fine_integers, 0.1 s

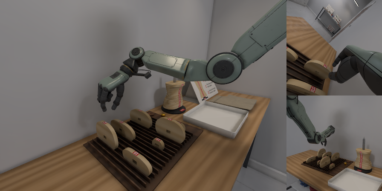R 728 209 186, 21 12 -97, 20 97 16, 12, tips 19 34 149, 20 78 150, 8 53 89, -13 49 80. Camera 285 552 416, 57 -76 -31, -81 -59 -2
72784,20928,18623,3184,29225,2133,1221,1911,3435,14903,2043,7833,15035,828,5299,8950,-1337,4873,7954

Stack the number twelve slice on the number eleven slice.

72583,22757,18079,2409,29871,1099,1218,1916,3436,14907,2034,7816,15029,824,5304,8965,-1336,4894,7883
